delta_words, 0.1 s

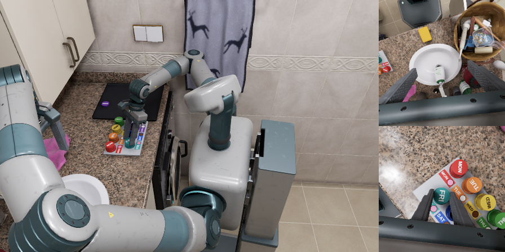R -289 988 1000, -28 93 -23, -64 0 77, 40. L -377 618 532, 0 100 0, -22 0 -98, 128. Base. Camera 1918, -1 67 74, 100 1 0

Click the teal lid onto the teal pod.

R right 1 down 14 tipright 1 close 12 L right 0 B500500500
